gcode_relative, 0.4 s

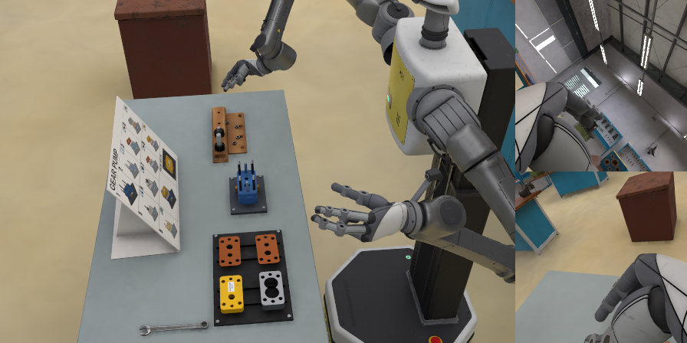R 599 -378 159, 76 29 -59, 20 -96 -21, 8, tips 16 34 135, 16 68 135, 7 47 80, -11 44 71. L 397 540 493, 88 -45 14, -41 -88 -23, 104, tips 9 10 133, 26 -112 135, 7 -113 135, -11 -43 71. Base. Camera 554 1336 1279, -2 -75 -66, -100 6 -3

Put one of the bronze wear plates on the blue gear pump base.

T1 G91 G1 X-0.4 Y0.5 Z-0.4 A0.0 B0.0 C0.0 S7.9
T2 G91 G1 X13.3 Y-11.9 Z-2.4 A6.7 B-0.5 C-1.3 S103.7
